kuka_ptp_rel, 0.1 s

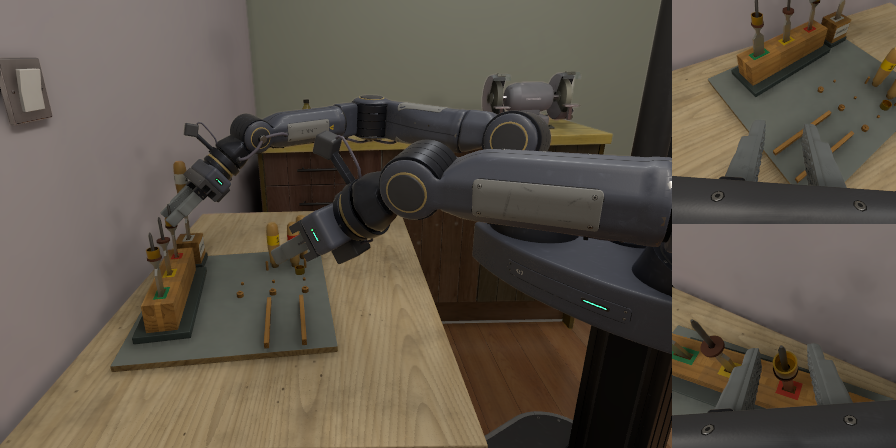R joints 65 67 80 73 87 -38 10, 679 -488 159, 79 -1 -61, -1 -100 0, 39. L joints 15 76 69 82 106 -33 -9, 594 -139 191, 32 -77 -55, -92 -38 0, 31. Torso joints 509. Base. Camera 833 378 436, -48 -80 -35, -85 52 -3

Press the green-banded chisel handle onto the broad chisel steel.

R: PTP_REL {A1 0.99, A2 -0.31, A3 0.25, A4 1.19, A5 0.23, A6 0.09, A7 -0.01}
